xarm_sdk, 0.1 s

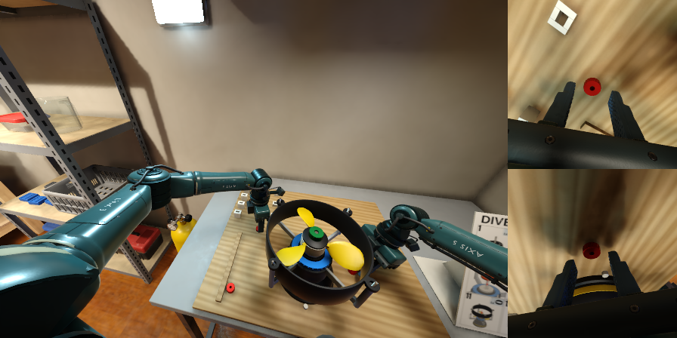R 489 -168 50, -19 31 -93, -85 -52 0, 42. L 529 167 49, 0 0 -100, -85 -52 0, 44. Base. Camera 113 32 581, 79 30 -54, 35 -94 0
right.set_servo_cartesian([489.2, -167.6, 50.4, 179.8, 21.7, -58.7])
right.set_gripper_position(325)
left.set_servo_cartesian([529.2, 167.3, 48.9, 179.8, 0.0, -58.4])
left.set_gripper_position(343)
base.move(0.0, 0.0, 0.0)

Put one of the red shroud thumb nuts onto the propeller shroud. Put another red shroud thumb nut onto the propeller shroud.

right.set_servo_cartesian([489.2, -167.6, 37.4, 179.9, 21.7, -58.7])
right.set_gripper_position(263)
left.set_servo_cartesian([529.2, 167.3, 40.4, 179.8, 0.0, -58.4])
left.set_gripper_position(274)
base.move(0.0, 0.1, 0.0)
